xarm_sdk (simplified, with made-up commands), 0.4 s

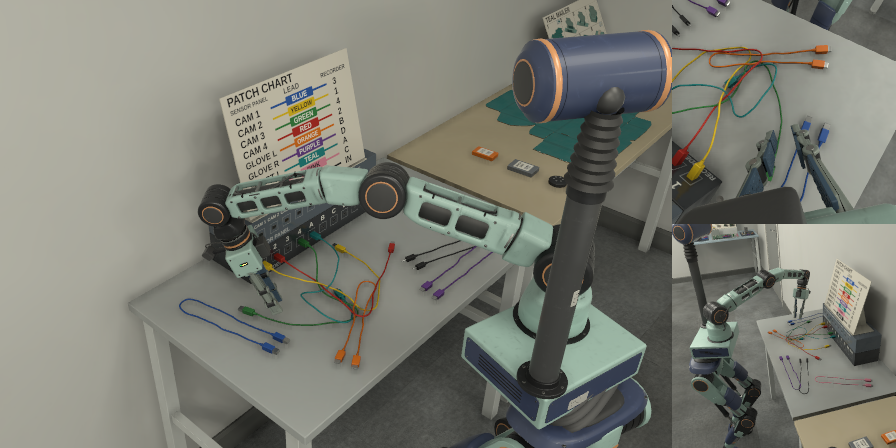R 472 395 81, -18 -33 -93, -89 46 1, 28. Base. Camera -663 936 1149, 70 -44 -57, -53 -85 0
arm.set_servo_cartesian([471.8, 395.0, 81.1, 179.6, -22.0, -116.9])
arm.set_gripper_position(174)
base.move(0.0, 0.0, 0.0)

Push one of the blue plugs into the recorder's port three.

arm.set_servo_cartesian([448.7, 405.5, 69.8, 179.7, -22.4, -131.7])
